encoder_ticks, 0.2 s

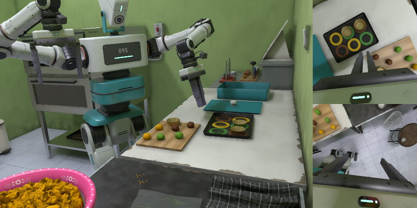R joints 133 70 -99 107 -65 115 -139, 358 -362 293, 0 0 -100, 0 -100 0, 128. L joints 112 36 -113 106 -93 74 -95, 512 172 111, 29 8 -95, 26 -96 0, 15. Torso joints 328. Base. Camera 1327 -592 438, -81 52 -28, 56 83 -7
3563,2840,917,3260,1303,3359,469,128,3327,2458,759,3257,991,2887,963,15,328,0,0,2048

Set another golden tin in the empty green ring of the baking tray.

3563,2841,917,3260,1303,3359,469,128,3329,2408,779,3317,993,2904,1070,15,328,0,0,2048
